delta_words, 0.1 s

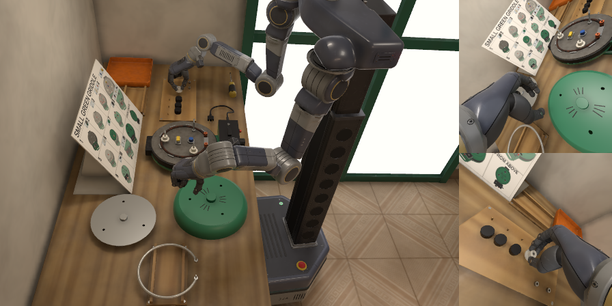R -137 1036 1473, 1 100 0, -100 1 -8, 9, tips 15 33 124, 24 57 125, 7 56 125, -10 43 56, -22 42 51. L -47 929 815, 0 100 0, 82 0 -58, 35, tips 15 -22 124, 24 -72 125, 6 -71 125, -10 -40 66, -21 -39 59. Base. Camera 1092, 5 69 72, 100 -8 0

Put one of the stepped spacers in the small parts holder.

R left 2 down 15 away 5 cw 1 close 9t501510497i499494498m500494497r500500500l501499500 L right 0 open 1t500501500i500500500r500500500l500500500 B500500500
